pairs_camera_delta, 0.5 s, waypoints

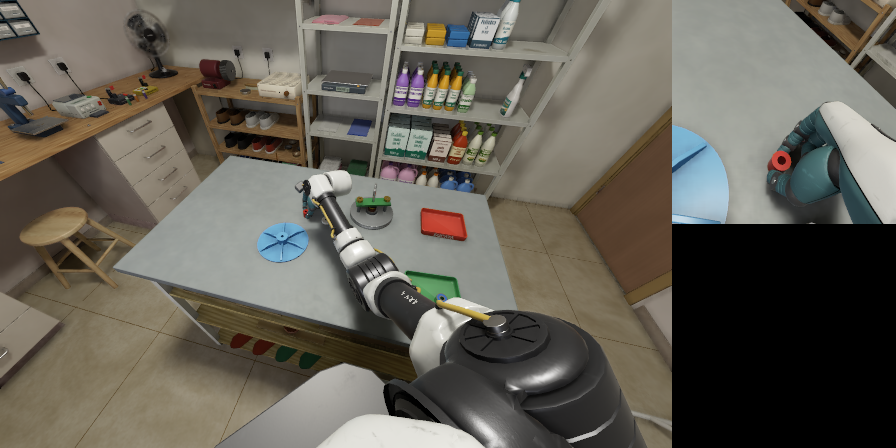R -106 -41 870, -29 74 61, -39 -67 63, 7, tips 16 31 124, 16 62 125, 7 45 63, -10 43 56, -22 42 51. Base. Head -33 45. Camera 1460, 2 -69 -73

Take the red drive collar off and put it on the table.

position x=+0 y=-3 z=-2 rotation rx=+0.2 ry=+0.0 rz=-0.1 grip=+17 thumb thumb_x=+0 thumb_y=-12 thumb_z=+0 index index_x=+0 index_y=+12 index_z=+0 middle middle_x=+0 middle_y=-1 middle_z=+7 ring ring_x=+0 ring_y=-4 ring_z=+4 little little_x=+1 little_y=-2 little_z=+5 | base forward=+0 left=+0 turn_left=+0.0
